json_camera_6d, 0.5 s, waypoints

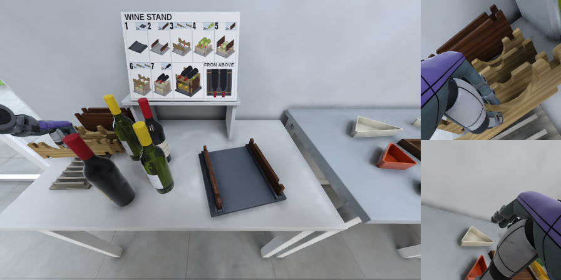R 441 -62 237, 22 46 86, 52 -80 29, 96, tips 15 -12 123, 21 106 124, 4 106 125, -13 107 122. L -526 18 543, 0 73 68, 1 68 -73, 7, tips 16 -34 124, 20 -56 126, 4 -56 125, -13 -54 122. Base. Head 0 43. Camera 512, 0 -73 -68
{"right": {"position": [0.441, -0.062, 0.237], "rotation": [-0.826, -0.384, 0.412, 0.520, -0.802, 0.293], "gripper": 0.096, "thumb": [0.015, -0.012, 0.123], "index": [0.021, 0.106, 0.124], "middle": [0.004, 0.106, 0.125], "ring": [-0.013, 0.107, 0.122]}, "left": {"position": [-0.526, 0.018, 0.543], "rotation": [1.000, -0.007, 0.008, 0.011, 0.679, -0.734], "gripper": 0.007, "thumb": [0.016, -0.034, 0.124], "index": [0.020, -0.056, 0.126], "middle": [0.004, -0.056, 0.125], "ring": [-0.013, -0.054, 0.122]}, "base": [0.000, 0.000, 0.000], "head": [0.001, 0.751]}

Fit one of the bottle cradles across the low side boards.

{"right": {"position": [0.441, -0.062, 0.237], "rotation": [-0.826, -0.384, 0.412, 0.520, -0.802, 0.294], "gripper": 0.096, "thumb": [0.015, -0.012, 0.123], "index": [0.021, 0.106, 0.124], "middle": [0.004, 0.106, 0.125], "ring": [-0.013, 0.107, 0.122]}, "left": {"position": [-0.406, -0.029, 0.434], "rotation": [0.999, -0.024, -0.041, -0.016, 0.634, -0.773], "gripper": 0.000, "thumb": [0.017, -0.051, 0.118], "index": [0.020, -0.045, 0.122], "middle": [0.004, -0.053, 0.124], "ring": [-0.012, -0.050, 0.121]}, "base": [0.000, 0.000, 0.000], "head": [0.002, 0.751]}
